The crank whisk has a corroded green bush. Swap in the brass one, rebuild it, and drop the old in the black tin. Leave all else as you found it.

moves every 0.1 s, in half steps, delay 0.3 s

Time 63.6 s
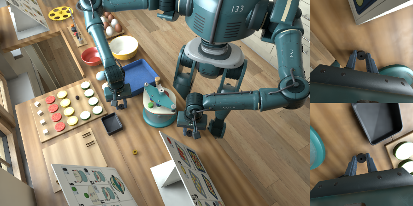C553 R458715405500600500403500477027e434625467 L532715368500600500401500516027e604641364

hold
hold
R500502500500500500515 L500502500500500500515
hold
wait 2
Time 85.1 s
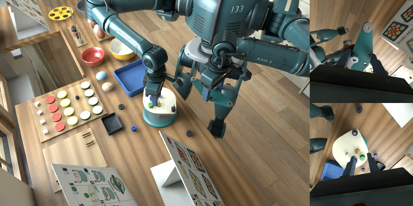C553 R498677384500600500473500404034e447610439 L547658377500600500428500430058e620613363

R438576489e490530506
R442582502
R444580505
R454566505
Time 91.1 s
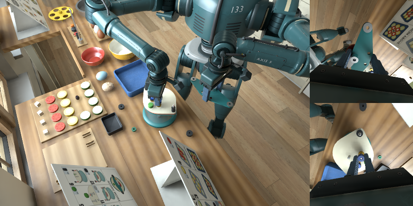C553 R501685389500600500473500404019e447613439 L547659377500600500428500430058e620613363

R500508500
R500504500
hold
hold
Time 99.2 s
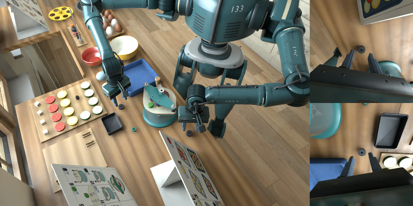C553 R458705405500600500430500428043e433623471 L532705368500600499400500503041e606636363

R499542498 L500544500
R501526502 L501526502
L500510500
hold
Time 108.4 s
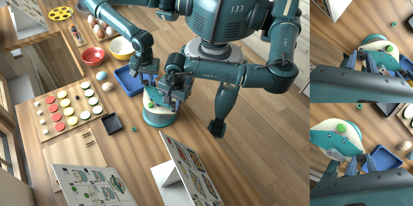C553 R488681411500600500404500527027e436612464 L514681381500600500422500562027e588625367

R500500500500614500500 L500500500500616500500
R498500501500616500500e503492500 L502500499502616499500e502498499
R498500501500602500514 L502500499502602499514
R498500501500524500509 L502500499500524500509
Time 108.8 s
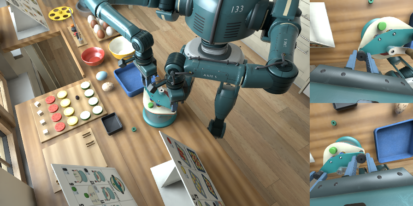C553 R488681411500600500456500590027e436612464 L514681381500600499494500600027e588625367

R500500500500440500500 L499500498500440500500
R500500500500394500500e500504500 L500500500500394500500e498496501
R500500500500384500500 L500500500500384500500
R500500500500384500500 L500500500500384500500
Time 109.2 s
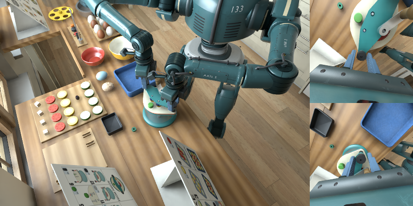C553 R488681411500600500513500599038e436611464 L514681381500600500550500587036e588625367

R500500500500384500500e500500497 L500500500500384500500e500496503
R500500500500384500500 L500500500500384500500
R500500500500384500500 L500500500500384500500
R500500500500384500500 L500502500500384500500
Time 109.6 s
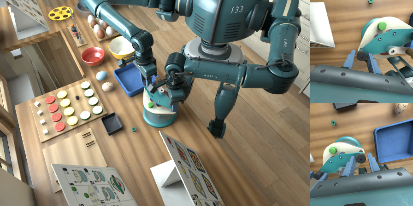C553 R488681411500600500439500579036e436612464 L514681381500600500473500596036e588625367

R500500500500400500487e500500500 L500500500500400500487e500494500
R500500500500476500500 L500500500500476500500
R500500500500560500500 L500500500500560500500
R500500500500606500500e502496499 L500500500500606500500
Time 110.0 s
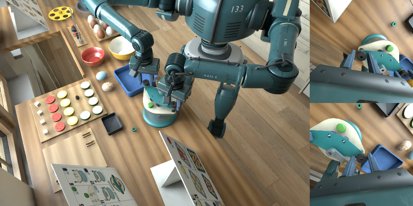C553 R488681411500600500400500508036e436613464 L514681381500600500411500545036e588625367

R500500500500616500500 L500500500500616500500
R500500500498618501500 L500500500500618500500
R500500500498618501500e501494502 L500500500500618500500e500498497
R500500500500618500500 L500500500500618500500
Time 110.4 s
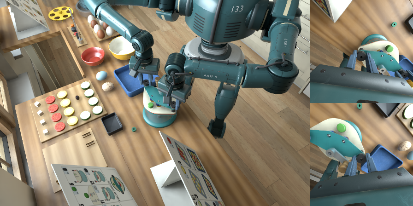C553 R488681411500600500401500517027e436612464 L514681381500600500415500553026e588625367

R500500500500616500500 L502500499500616500500
R498500501500616500500e500492503 L502500499500616500500
R498500501500608500500 L502500499500608500500
R498500501500570500500 L502500499499570498500
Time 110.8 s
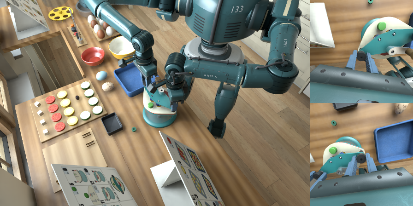C553 R488681411500600500456500590027e436612464 L514681381499600500494500600026e588625367

R498500501500528500500
hold
L500500497500500500500
hold
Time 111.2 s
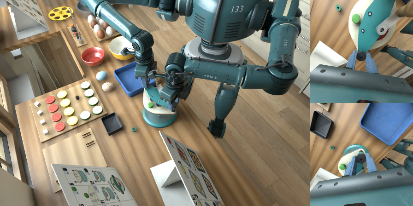C553 R488681411500600500522500597027e436611464 L514681381499600500558500581026e588626367

hold
R498500501501452502514 L500500497500452500515e503494500
R498500501501406502509 L500500497500406500510
R500500500500384500500 L502500499500382500500
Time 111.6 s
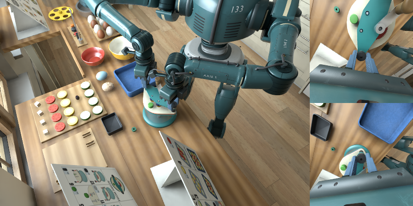C553 R488681411501600500528500596027e436611464 L514681381499600500563500578026e588626367

R500500500500386500500e498500501 L500500500500384500500e500496500
R500498500500384500500 L500500500500384500500
R502498499500384500500 L500498500500386500500
R500500500500382500500 L501500502500384500500e500498500
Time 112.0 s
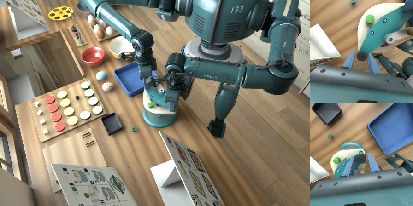C553 R488681411500600500476500597036e436612464 L514681381499600500514500599036e588625367

R500500500500384500500 L500500500500384500500
R500500500500382500500 L500500500500382500500
R500500500500398500488e501500502 L500500500500398500487e500496497
R500500500500476500500 L500500500500476500500
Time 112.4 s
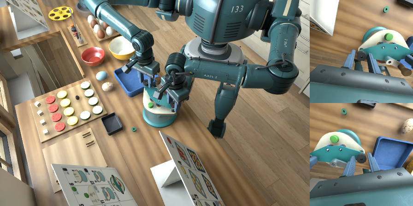C553 R488681411500600500412500547036e436612464 L514681381500600500437500578036e588625367

R500500500500562500500 L500498500500560500500
R500500500500606500500 L501500502502606499500
R500500500500616500500e500494500 L501500502500616500500e500498500
R500500500500616500497 L501500502500616500500
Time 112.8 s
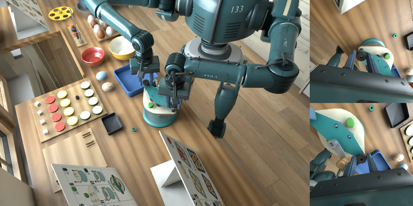C553 R488681411500600500401500486032e436613464 L514681381500600500403500525032e588624367

R500500500500616500500 L503500500500616500500
R500500500500618500500e500494503 L503500500502618499500
R500500500500616500500 L503500500502616499500
R500500500500616500500 L503500500500616500500e500494500
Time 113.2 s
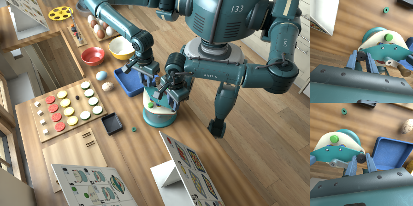C553 R488681411500600500423500564027e436612464 L514681381499600499453500588027e588624367

R500500500500602500510 L502500499499602498514
R500500500500526500500 L503500497499526498509
R500500500500440500500e500496500 L503500497500440500500
R500500500500392500500 L502500499500392500500
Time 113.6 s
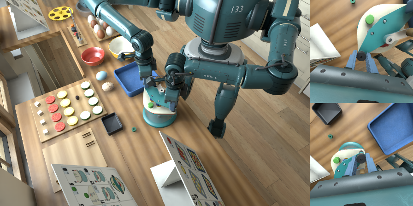C553 R488681411500600500496500600027e436611464 L514681381499600500534500594027e588625367

R502500499500382500500 L500500500500382500500
R501500502500384500500 L498500501500384500500
R500500500500384500500e500500500 L500500500500384500500e498494501
R500500500500384500500 L500500500500384500500
